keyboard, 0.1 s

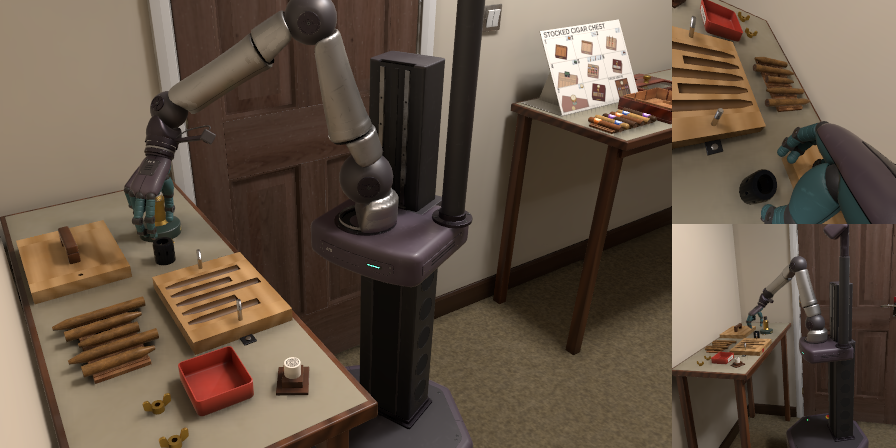R -368 588 1120, 0 100 0, -31 0 -95, 58, tips 15 10 124, 24 83 126, 6 83 125, -10 40 63, -22 40 57. Base. Camera 674, 0 47 88, 100 1 0

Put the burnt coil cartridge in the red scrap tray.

-
